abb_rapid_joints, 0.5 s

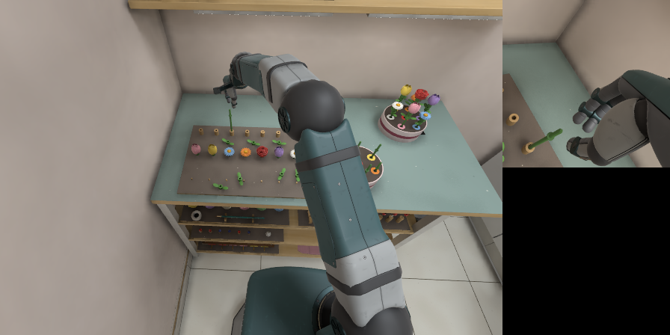R joints -27 50 67 27 0, 702 349 190, 0 0 -100, 89 46 0, 17, tips 15 31 124, 24 63 126, 6 63 125. Torso joints 629. Camera 11 184 790, 56 8 -82, 14 -99 0
MoveAbsJ [-27.3,49.8,66.7,26.6,-0.4], vmax, fine, tool0;
g_MoveTo 16.6;
Set_thumb [15.0,31.0,124.2];
Set_index [24.0,62.6,125.5];
Set_middle [6.3,62.6,125.1];
Set_torso [629.2];

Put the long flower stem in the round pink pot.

MoveAbsJ [-28.1,51.7,64.5,26.8,0.1], vmax, fine, tool0;
g_MoveTo 17.1;
Set_thumb [15.0,30.3,124.2];
Set_index [24.0,62.5,124.8];
Set_middle [6.3,62.5,125.1];
